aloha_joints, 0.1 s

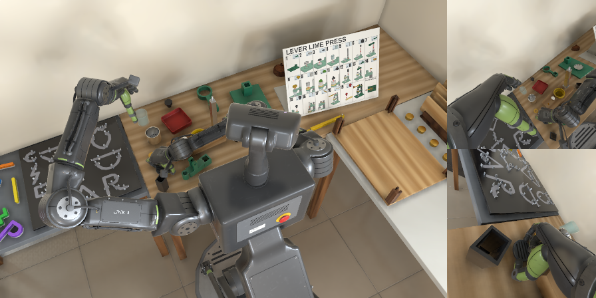R joints 71 -6 -94 88 39 -67 61, 400 205 -4, 1 0 -100, 75 66 0, 27, tips 16 18 107, 16 77 107, 6 43 69, -10 41 61, -21 40 55. L joints -7 125 39 105 132 -65 26, 398 229 411, -7 -25 -97, -96 27 0, 96, tips 15 12 123, 21 -106 124, 4 -106 125, -13 -107 122, -28 -104 102. Torso joints 339. Base. Camera -429 274 1309, 52 -21 -83, -41 -91 -3
[-0.118, 2.188, 0.688, 1.838, 2.309, -1.136, 0.452, 1.00, 0.015, 0.012, 0.123, 0.021, -0.106, 0.124, 0.004, -0.106, 0.125, -0.013, -0.107, 0.122, -0.028, -0.104, 0.102, 1.237, -0.097, -1.646, 1.540, 0.676, -1.169, 1.069, 0.28, 0.016, 0.018, 0.107, 0.016, 0.077, 0.107, 0.006, 0.043, 0.069, -0.010, 0.041, 0.061, -0.021, 0.040, 0.055, 0.339, 0.000, 0.000, 0.000]

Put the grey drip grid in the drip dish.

[-0.118, 2.189, 0.689, 1.836, 2.310, -1.137, 0.451, 1.00, 0.015, 0.012, 0.123, 0.021, -0.106, 0.124, 0.004, -0.106, 0.125, -0.013, -0.107, 0.122, -0.028, -0.104, 0.102, 1.211, -0.095, -1.612, 1.542, 0.661, -1.194, 1.039, 0.13, 0.016, 0.022, 0.106, 0.017, 0.072, 0.106, 0.006, 0.043, 0.067, -0.010, 0.041, 0.061, -0.021, 0.041, 0.055, 0.338, 0.000, 0.000, 0.000]
